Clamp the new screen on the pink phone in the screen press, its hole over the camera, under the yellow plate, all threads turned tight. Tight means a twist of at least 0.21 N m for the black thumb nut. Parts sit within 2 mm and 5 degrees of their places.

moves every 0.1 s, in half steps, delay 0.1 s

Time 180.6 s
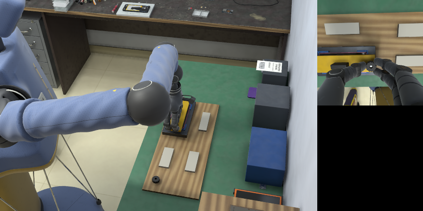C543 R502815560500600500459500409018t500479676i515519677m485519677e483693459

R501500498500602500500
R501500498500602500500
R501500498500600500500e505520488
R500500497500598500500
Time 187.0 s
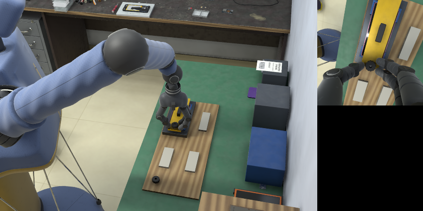C543 R501815559500600500600500497029t500473676i515525678m485525678e470662476

R497498503500500500500
hold
Rt500504500i500496500m500496500
R496498502t500505500i500495500m500495500
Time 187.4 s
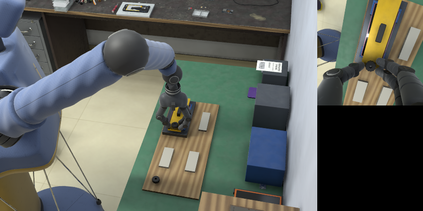C543 R501815559500600500600500497029t500473676i515525678m485525678e470662475

R496498502498502499500m500495500
R496496502t500505500i500495500m500495500
R496496502500510500500t500502499i500499499m500498499
R499498502500544500500t500506498i500496498m500495498
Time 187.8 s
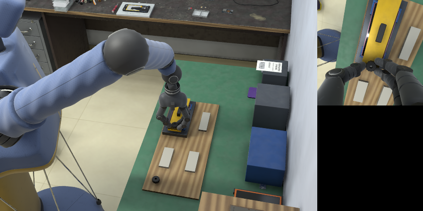C543 R501815559501600500600499496021t500478677i515521678m485521678e470662476

R499498502500580500500t500510496i500492497m500491497e515522486
R499498504500596500500m500491497
R499496504500600500500t500511496i500492498
R500496503502602501500i500492498e514530480
